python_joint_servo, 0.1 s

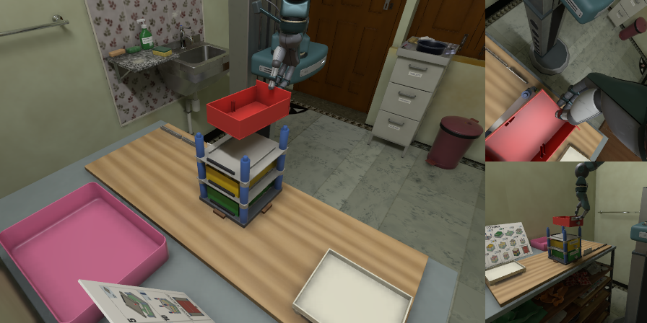R joints 61 4 119 55 -151, 237 -374 1163, 2 -63 -78, 1 78 -63, 4, tips 15 34 125, 24 54 125, 6 53 125. Torso joints 739. Base. Camera 614 -991 1486, -48 62 -63, 78 62 2
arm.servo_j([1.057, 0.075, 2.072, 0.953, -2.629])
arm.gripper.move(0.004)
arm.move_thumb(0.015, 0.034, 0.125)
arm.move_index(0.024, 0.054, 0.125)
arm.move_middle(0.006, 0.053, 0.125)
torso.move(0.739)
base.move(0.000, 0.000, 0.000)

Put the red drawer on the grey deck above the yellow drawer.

arm.servo_j([1.063, 0.068, 2.085, 0.939, -2.652])
arm.gripper.move(0.000)
arm.move_thumb(0.015, 0.043, 0.122)
arm.move_index(0.024, 0.052, 0.124)
arm.move_middle(0.006, 0.049, 0.123)
